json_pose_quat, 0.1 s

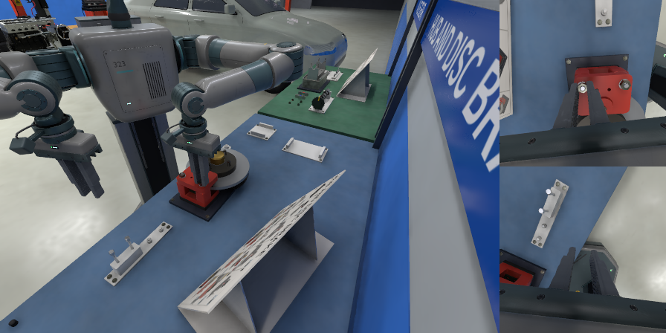R 419 -271 179, 0 0 -100, -73 -68 0, 28. L 502 -1 130, 0 1 -100, -89 -47 0, 16. Base. Camera 1006 -225 607, -60 50 -62, 62 78 2
{"right": {"position": [0.419, -0.271, 0.179], "rotation": [0.001, -0.916, 0.401, -0.001], "gripper": 0.028}, "left": {"position": [0.502, -0.001, 0.130], "rotation": [0.001, -0.856, 0.517, 0.004], "gripper": 0.016}, "base": [0.000, 0.000, 0.000]}

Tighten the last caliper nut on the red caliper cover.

{"right": {"position": [0.419, -0.271, 0.178], "rotation": [0.000, -0.916, 0.401, -0.001]}, "left": {"position": [0.503, -0.001, 0.130], "rotation": [0.002, -0.856, 0.517, 0.002], "gripper": 0.000}, "base": [0.000, 0.000, -0.001]}
